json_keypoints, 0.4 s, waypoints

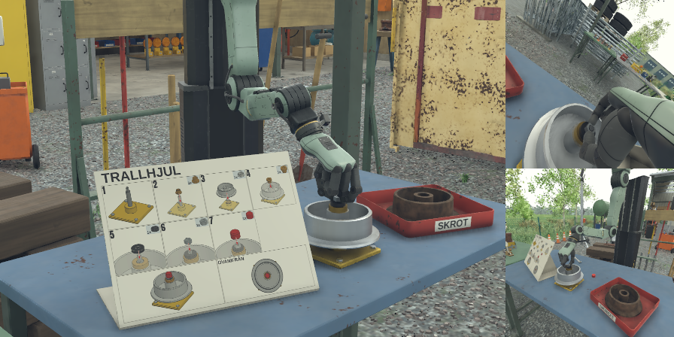R 593 99 124, 3 2 -100, 91 42 3, 5, tips 22 39 128, 25 72 130, 8 54 76, -13 52 68. Base. Camera 2029 -529 614, -93 27 -25, 28 96 0
{"arm": {"points": [589.9, 96.3, 244.2, 582.2, 93.4, 123.9, 604.6, 103.7, 124.7], "thumb": [21.9, 38.8, 128.3], "index": [24.5, 71.5, 130.1], "middle": [8.4, 53.6, 75.8], "ring": [-13.5, 52.0, 67.6]}, "base": [0.0, 0.0, 0.000]}

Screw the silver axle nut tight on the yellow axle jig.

{"arm": {"points": [587.4, 99.0, 244.1, 581.4, 98.6, 123.8, 601.4, 98.3, 124.5], "thumb": [23.1, 48.2, 123.9], "index": [26.1, 62.8, 125.5], "middle": [8.4, 53.6, 75.7], "ring": [-13.5, 52.1, 67.6]}}
